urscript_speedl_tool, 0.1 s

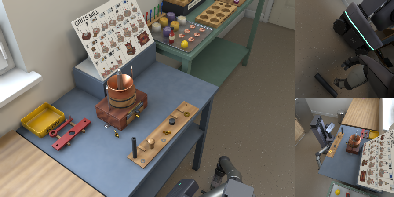R 410 1672 942, 1 100 0, -54 1 -84, 36, tips 13 15 105, 20 63 105, 5 64 105, -8 34 55. Base. Camera 1795, 0 69 73, 100 1 0

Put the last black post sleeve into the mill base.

speedl(in_tool([-0.004, -0.014, 0.103, 0.00, 0.00, 0.00]), a=5)
rq_move(141)
set_thumb([0.000, 0.000, 0.000])
set_index([0.000, 0.000, 0.000])
set_middle([0.000, 0.000, 0.000])
set_ring([0.000, 0.000, 0.000])
set_base([0.000, 0.000, 0.00])
